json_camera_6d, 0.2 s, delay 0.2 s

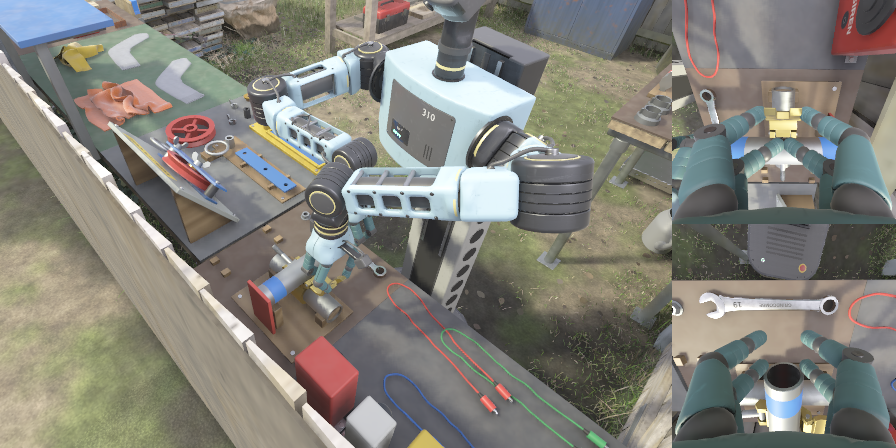R 31 27 959, -2 69 72, 69 53 -49, 34, tips 19 -25 131, 19 25 131, -19 26 131, -19 -26 132. L -12 100 809, -2 70 72, -72 48 -49, 32, tips 19 23 130, 19 -25 131, -19 -7 126, -19 7 126. Base. Camera 809, 2 -70 -72
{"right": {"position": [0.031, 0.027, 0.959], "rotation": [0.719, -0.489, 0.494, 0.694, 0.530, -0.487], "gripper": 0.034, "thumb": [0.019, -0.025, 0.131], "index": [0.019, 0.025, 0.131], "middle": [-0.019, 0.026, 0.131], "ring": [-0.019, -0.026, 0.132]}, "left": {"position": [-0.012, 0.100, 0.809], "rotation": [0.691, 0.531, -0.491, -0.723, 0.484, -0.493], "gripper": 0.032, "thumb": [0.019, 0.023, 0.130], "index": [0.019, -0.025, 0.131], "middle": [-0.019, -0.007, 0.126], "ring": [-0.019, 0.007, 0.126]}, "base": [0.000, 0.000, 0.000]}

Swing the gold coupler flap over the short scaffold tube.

{"right": {"position": [0.029, 0.002, 0.987], "rotation": [0.557, -0.569, 0.605, 0.830, 0.399, -0.390], "gripper": 0.034, "thumb": [0.019, -0.025, 0.131], "index": [0.019, 0.025, 0.131], "middle": [-0.019, 0.025, 0.131], "ring": [-0.019, -0.025, 0.131]}, "left": {"position": [-0.044, 0.055, 0.813], "rotation": [0.690, 0.531, -0.492, -0.723, 0.483, -0.493], "gripper": 0.017, "thumb": [0.019, 0.011, 0.127], "index": [0.019, -0.004, 0.124], "middle": [-0.019, -0.005, 0.125], "ring": [-0.019, 0.006, 0.126]}, "base": [0.000, 0.000, 0.000]}
